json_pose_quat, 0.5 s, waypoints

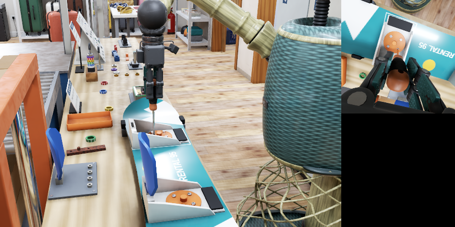R 596 138 222, 1 0 -100, -19 98 0, 31. Base. Camera 570 1203 600, -2 -92 -39, -100 2 0
{"arm": {"position": [0.596, 0.138, 0.222], "rotation": [0.003, -0.097, 0.995, 0.001], "gripper": 0.031}, "base": [0.000, 0.000, 0.000]}

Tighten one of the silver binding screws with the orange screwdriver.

{"arm": {"position": [0.596, 0.137, 0.217], "rotation": [-0.002, 0.420, 0.908, -0.005], "gripper": 0.021}}
